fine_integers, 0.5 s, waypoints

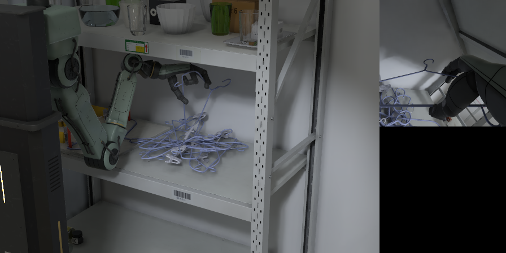R 648 -179 254, 27 -52 -81, 57 -59 57, 83, tips 21 6 149, 30 117 150, 8 100 150, -13 52 67. Base. Camera -1274 -1101 901, 84 41 -35, 44 -90 -1
64843,-17912,25377,23607,8796,944,8315,2122,645,14880,2984,11702,15028,752,10038,14952,-1342,5219,6728,0,0,0

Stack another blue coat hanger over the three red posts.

63473,-21048,21729,26750,6204,2416,6723,2022,2645,14780,2985,9802,15128,756,9539,14940,-1340,5226,6730,0,1,1
